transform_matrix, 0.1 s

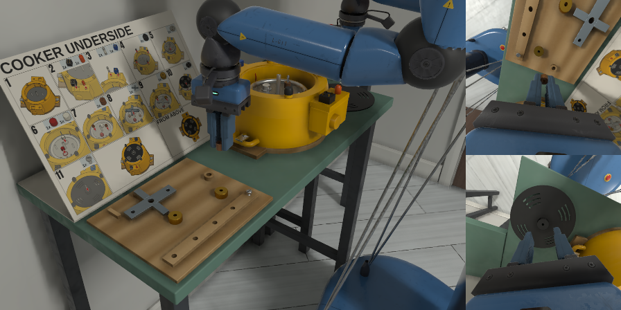R 320 -292 75, 0 0 -100, -34 94 0, 42. L 427 213 95, 0 1 -100, 100 0 0, 14. Base. Camera 88 841 520, 38 -75 -54, -89 -45 0
right matrix: -0.941 -0.339 0.003 0.320 -0.339 0.941 -0.002 -0.292 -0.002 -0.003 -1.000 0.075; gripper: 0.042
left matrix: 0.005 1.000 -0.001 0.427 1.000 -0.005 0.006 0.213 0.006 -0.001 -1.000 0.095; gripper: 0.014
base: 0.000 0.000 0.000

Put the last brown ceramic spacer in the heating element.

left matrix: 0.044 0.999 0.003 0.427 0.999 -0.044 -0.003 0.165 -0.003 0.003 -1.000 0.116; gripper: 0.000
